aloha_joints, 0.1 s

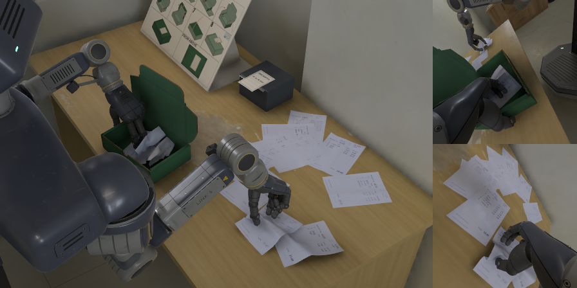R joints -46 30 52 98 -31 -89 -15, 488 -198 22, -21 -19 -96, 98 -7 -20, 36, tips 15 21 125, 24 72 125, 6 72 126, -10 41 66, -22 40 59. L joints 58 50 -65 77 81 -94 -80, 459 256 18, 0 0 -100, -1 100 0, 53, tips 16 -18 125, 24 -88 126, 6 -83 125, -10 -41 57, -22 -41 51. Torso joints 494. Base. Camera -251 -726 1060, 55 50 -67, 68 -73 0
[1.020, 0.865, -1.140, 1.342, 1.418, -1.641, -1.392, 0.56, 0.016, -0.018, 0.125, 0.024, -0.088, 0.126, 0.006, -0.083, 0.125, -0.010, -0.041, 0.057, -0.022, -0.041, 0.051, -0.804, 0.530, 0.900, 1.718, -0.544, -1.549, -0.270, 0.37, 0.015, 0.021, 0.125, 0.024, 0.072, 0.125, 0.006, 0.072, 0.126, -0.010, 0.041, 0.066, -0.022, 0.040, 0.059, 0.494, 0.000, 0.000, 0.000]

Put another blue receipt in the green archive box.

[1.017, 0.868, -1.146, 1.342, 1.405, -1.639, -1.388, 0.25, 0.017, -0.036, 0.120, 0.023, -0.073, 0.125, 0.006, -0.073, 0.123, -0.011, -0.042, 0.056, -0.021, -0.041, 0.051, -0.802, 0.531, 0.899, 1.710, -0.546, -1.550, -0.271, 0.39, 0.015, 0.021, 0.125, 0.025, 0.078, 0.126, 0.006, 0.072, 0.126, -0.010, 0.041, 0.066, -0.021, 0.040, 0.059, 0.493, 0.000, 0.000, 0.000]
